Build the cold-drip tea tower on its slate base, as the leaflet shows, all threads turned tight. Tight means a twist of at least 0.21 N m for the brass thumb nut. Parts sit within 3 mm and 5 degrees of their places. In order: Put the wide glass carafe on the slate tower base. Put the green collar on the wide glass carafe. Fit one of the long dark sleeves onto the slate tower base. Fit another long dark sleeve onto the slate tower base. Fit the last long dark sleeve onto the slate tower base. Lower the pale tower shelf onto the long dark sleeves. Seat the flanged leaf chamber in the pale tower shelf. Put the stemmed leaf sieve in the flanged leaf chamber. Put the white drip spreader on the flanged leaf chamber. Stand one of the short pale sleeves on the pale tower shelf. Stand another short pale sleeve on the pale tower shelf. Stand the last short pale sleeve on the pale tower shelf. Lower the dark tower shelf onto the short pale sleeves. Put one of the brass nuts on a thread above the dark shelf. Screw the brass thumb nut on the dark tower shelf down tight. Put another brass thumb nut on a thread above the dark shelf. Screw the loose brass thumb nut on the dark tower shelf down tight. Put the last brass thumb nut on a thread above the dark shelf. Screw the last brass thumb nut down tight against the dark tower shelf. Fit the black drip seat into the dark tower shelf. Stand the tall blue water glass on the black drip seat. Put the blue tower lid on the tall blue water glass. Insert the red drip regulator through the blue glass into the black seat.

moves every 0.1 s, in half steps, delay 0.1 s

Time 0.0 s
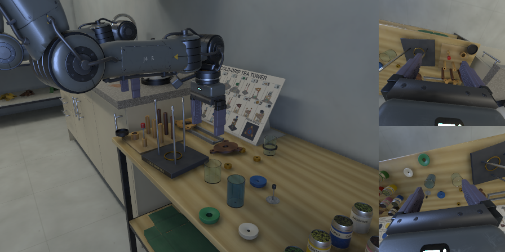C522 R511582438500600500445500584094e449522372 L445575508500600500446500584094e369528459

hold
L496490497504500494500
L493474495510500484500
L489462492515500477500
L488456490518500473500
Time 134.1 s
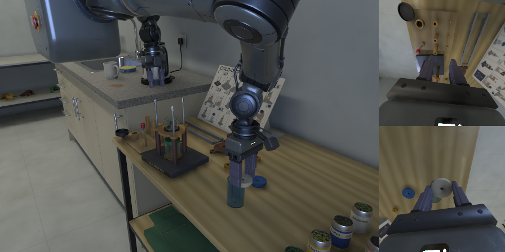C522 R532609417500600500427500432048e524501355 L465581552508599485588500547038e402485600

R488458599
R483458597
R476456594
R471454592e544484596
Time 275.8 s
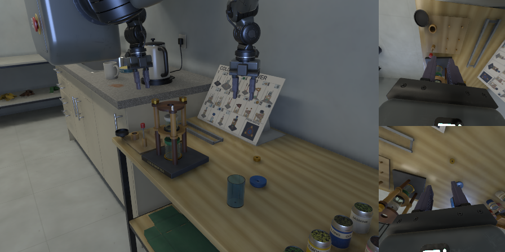C522 R549579494499600500595501470045e543473429 L450581548508598485588500547029e391486601

R549536496501466497500e509536500
R543550497501478497500e508544507
R539564497e507552510
R529576499e507566510
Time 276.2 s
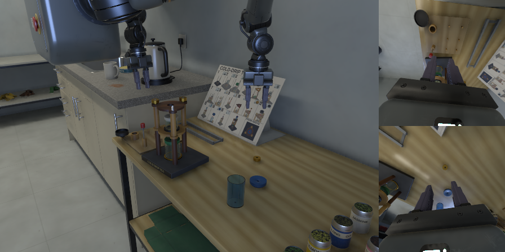C522 R559590493500600500599500487045e544482430 L450581548508598485588500547029e391486601

R515582499500500500500
R506586499
R503586501
R500588500
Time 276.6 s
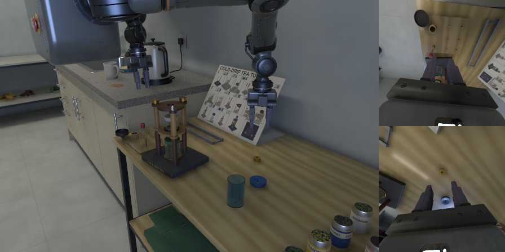C522 R561609493500600500599500487045e544496435 L450581548508598485588500547029e391486601

R500586500
R498574501
R498558501e490550507
R500532500e494534496
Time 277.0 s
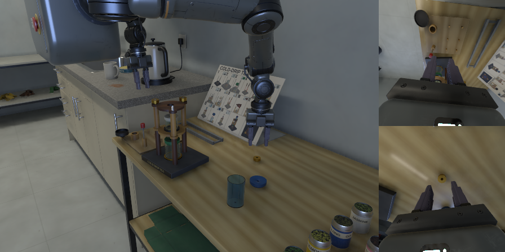C522 R561625493500600500599500487045e542508438 L450581548508598485588500547029e391486601

R502510499
hold
hold
hold
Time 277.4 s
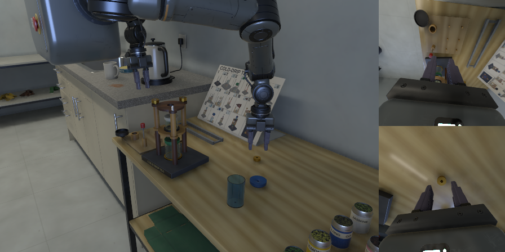C522 R561627493500600500599500487045e542510438 L450581548508598485588500547029e391486601

hold
R500516500
R500532500
R496540502
R499540503500498500500
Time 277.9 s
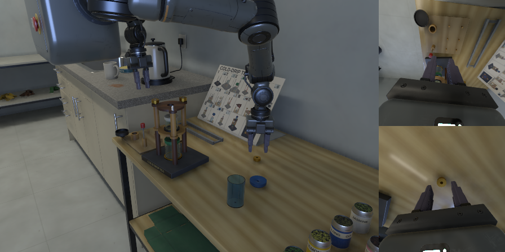C522 R561631493500600500599500486045e540514440 L450581548508598485588500547029e391486601

R501538502
R502532499
R499520498
R500506500
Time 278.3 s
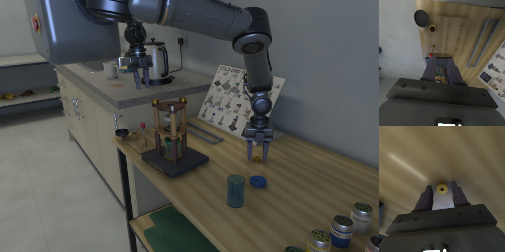C522 R561638493500600500599500487045e538519443 L450581548508598485588500547029e391486601

hold
R500500500500500500476
hold
hold
hold
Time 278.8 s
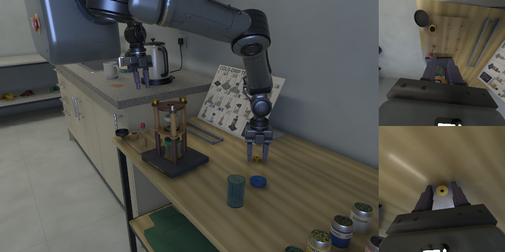C522 R561639493500600500599500487045e538519443 L450581548508598485588500547029e391486601

hold
hold
hold
hold
R497474499
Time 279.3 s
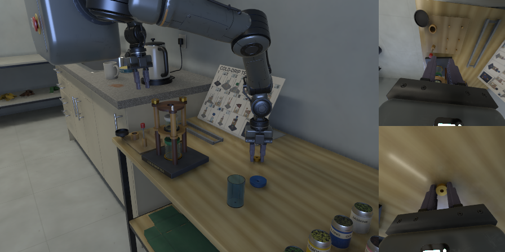C522 R561639493500600500599500487026e538519443 L450581548508598485588500547029e391486601

R490450498500498500500
R473434495500490500500
R446428490500480500500
R429426490500476500500
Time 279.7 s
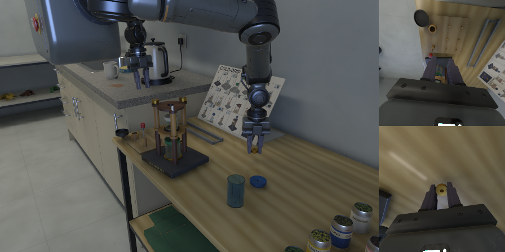C522 R556628492500600500600500493026e541512438 L451581548508598485588500547029e391486601

R423430488498474501500
R421432489498472501500
R421432489499472503500e506448486
R421432487499474503500e504446489
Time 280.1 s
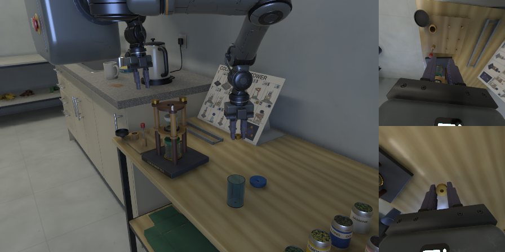C522 R537610490500600501599499516026e545496430 L450581548508598485588500547029e391486601

R421432487498474501500
R421430489498472501500
R421430489500472500500
R423432488500474500500
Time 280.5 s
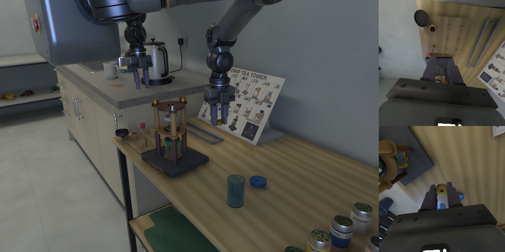C522 R522597487500600500594499534026e545488430 L450581548508598485588500547029e391486601

R423432488498474501500
R421432489498472501500
R421430489498472501500
R421430487498474501500e483448524
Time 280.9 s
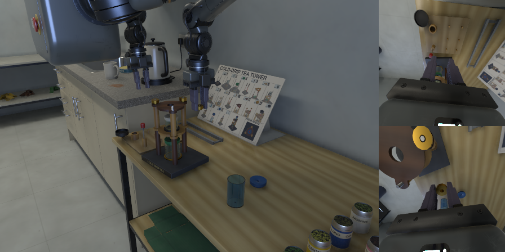C522 R505581485501600500585499553026e543479432 L450581548508598485588500547029e391486601

R423436488498474501500e477448531
R429454490500474500500
R438478490501476502500
R459510493499484503500
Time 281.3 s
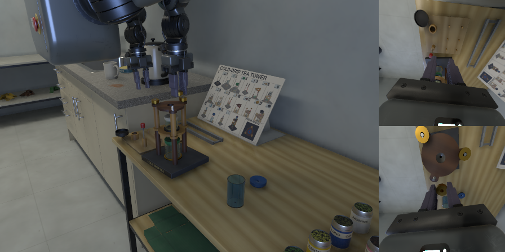C522 R489569482501600500573499568026e539468438 L450581548508598485588500547029e391486601

R481532498
R494530501
R498518501
R500510500
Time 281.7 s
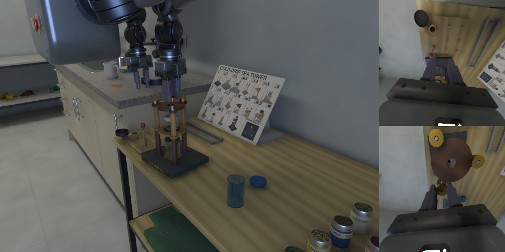C522 R484575481500600500570500572026e538472444 L450581548508598485588500547029e391486601

R500508500
hold
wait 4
R502502499
R501506497
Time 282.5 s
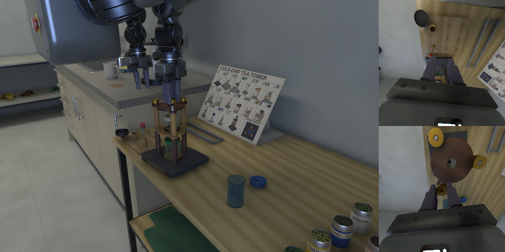C522 R484576481500600500570500572026e538473444 L450581548508598485588500547029e391486601

R501508497
R501510497
R501510497
R500510500
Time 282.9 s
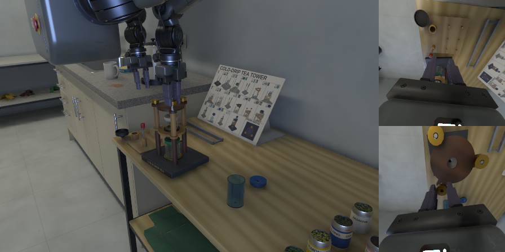C522 R485578481500600500570500572026e539475444 L450581548508598485588500547029e391486601

R501508502
R500508500
R500510500
R500510500
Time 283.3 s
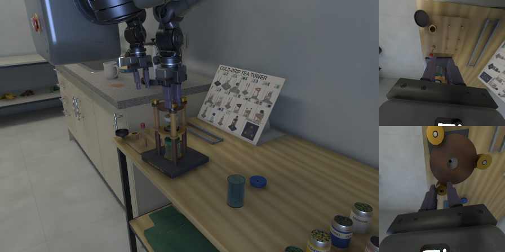C522 R485580481500600500570500572026e539476445 L450581548508598485588500547029e391486601

R500508500
R500500500
hold
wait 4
R500500500500544500500
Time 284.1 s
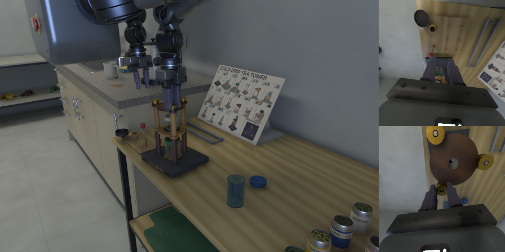C522 R485580481500600500570500572026e539477445 L450581548508598485588500547029e391486601

R500500500500588500500
R500500500499602498500
R500500500499602498500e503508501
R500500500502602499500
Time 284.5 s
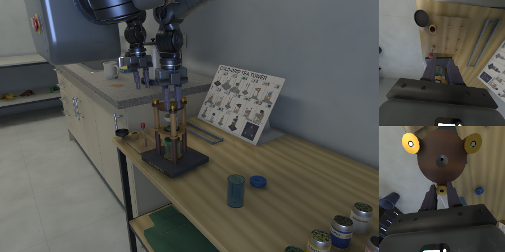C522 R485580481500600500598500518027e540480444 L450581548508598485588500547029e391486601

R500500500502600499500
R500500500500600500500
R500500500500602500500e502506499
R500500500500602500500
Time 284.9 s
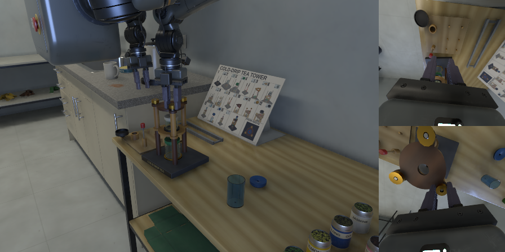C522 R485581481500600500583500444026e540482444 L450581548508598485588500547029e391486601

R500498500500602500500e495482504
R500498500500602500500e494478505
R500498500500602500500
R500498500500602500500
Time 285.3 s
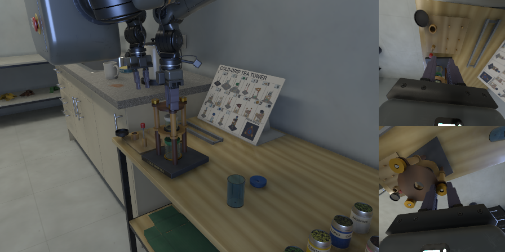C522 R485581481500600500530500404026e540480444 L450581548508598485588500547029e391486601

R502498499500602500500e503508496
R502498499500602500500
R500498500500604500500e500500500
R500498500500602500500e494478505
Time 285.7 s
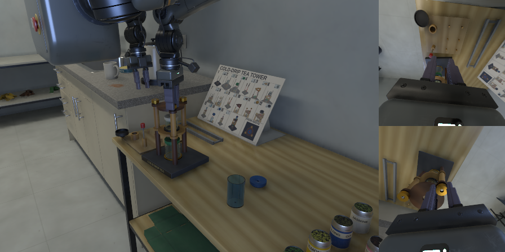C522 R485581481500600500445500416026e540482444 L450581548508598485588500547029e391486601

R500498500500602500500
R502498499500602500500e501500497
R502498499500600500500
R502498499500590500500
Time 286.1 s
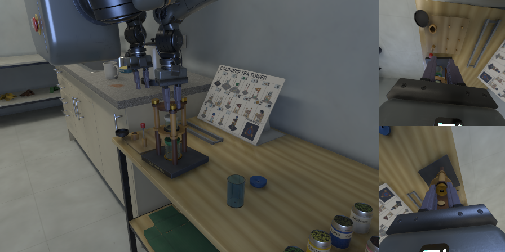C522 R485581481500600500402500478026e540481444 L450581548508598485588500547029e391486601

R500498500500576500510
R500498500500544500507e500498500
R500498500500516500500
hold
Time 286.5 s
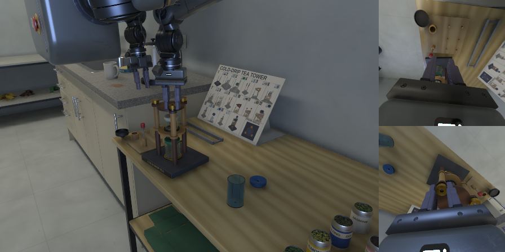C522 R485581481500600500403500523028e540482444 L450581548508598485588500547029e391486601

hold
hold
hold
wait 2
R500500500500454500500
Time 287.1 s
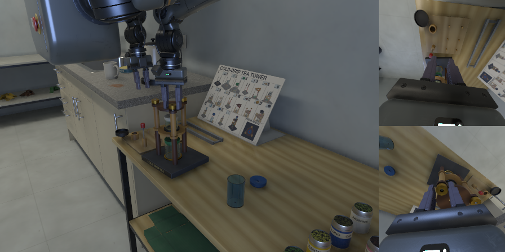C522 R485580481500600500403500524033e540482444 L450581548508598485588500547029e391486601

R500500500500406500500
R500500500500392500500e495486504
R500500500500392500500
R500500500500390500500
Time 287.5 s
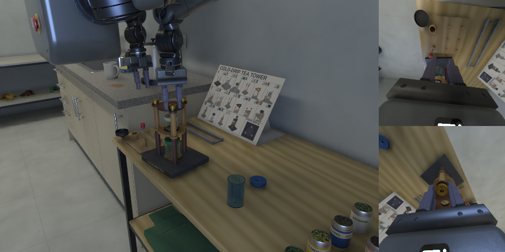C522 R485580481500600500408500460033e540480444 L450581548508598485588500547029e391486601

R500500500500390500500e498486501
R500500500500390500500
R500500500500390500500
R500500500500390500500e494484505
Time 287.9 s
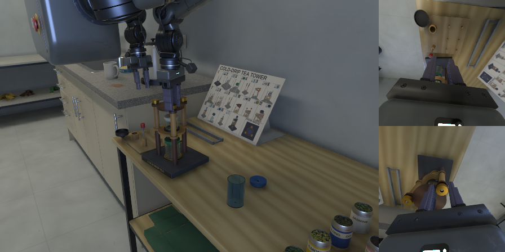C522 R485581481500600500459500409033e539478445 L450581548508598485588500547029e391486601

R500500500500390500500
R500500500500390500500
R500500500500390500500e495486503
R500500500500390500500
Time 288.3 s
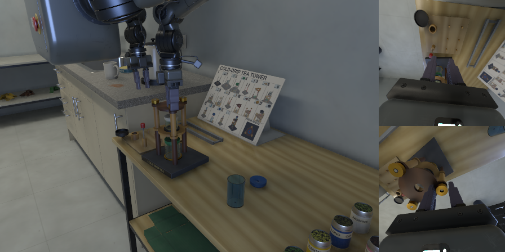C522 R485581481500600500550500413033e538474446 L450581548508598485588500547029e391486601

R500498500500392500500
R500498500500392500500e492484506
R500500500500390500500
R501500502500390500500
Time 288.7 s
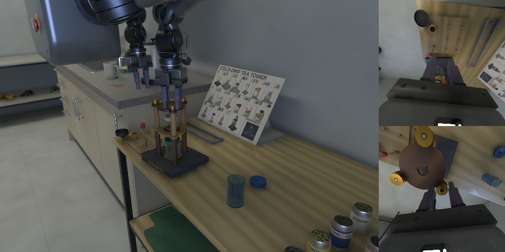C522 R485580481500600500595500468033e537472447 L450581548508598485588500547029e391486601

R500500500500390500500e493486503
R502500499500390500500
R500500500500390500500
R500500500500390500500e492484506
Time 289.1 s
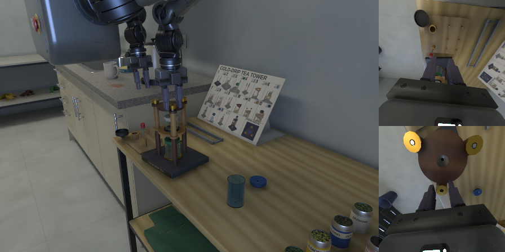C522 R485580481500600500581500558033e535468448 L450581548508598485588500547029e391486601

R500500500500390500500
R500500500500392500500
R500500500500392500500
R500500500500390500500e489482505
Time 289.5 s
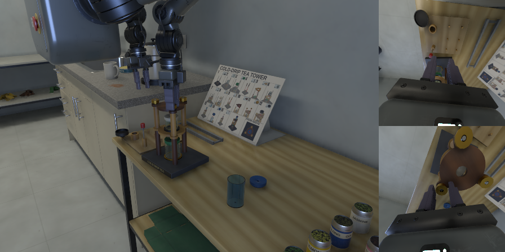C522 R485580481500600500522500598033e534466449 L450581548508598485588500547029e391485601

R500500500500392500500
R500500500500406500500
R500500500499424498489
R500500500499456498500
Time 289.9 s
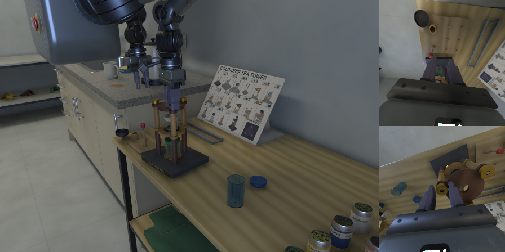C522 R485581481500600500440500580033e532463450 L450581548508598485588500547029e391486601

R500500500498484501500
hold
hold
hold
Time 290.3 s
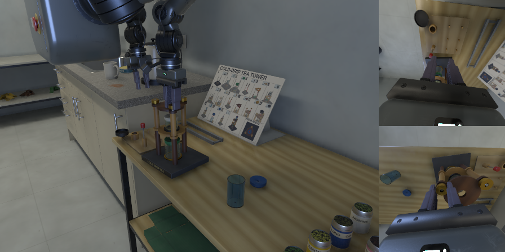C522 R485581481500600500430500572027e531462450 L450581548508598485588500547029e391486601

hold
R500500500500546500500e500502500
R500500500500594500500
R500500500502610499500
R500500500502610499500
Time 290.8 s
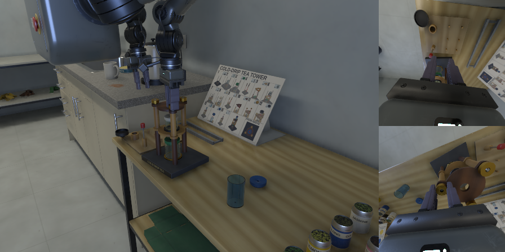C522 R485581481501600500479500598027e533464449 L450581548508598485588500547029e391486601

R500500500500608500500e508510494
R500500500500610500500
R500498500500610500500
R500498500500610500500e508512494
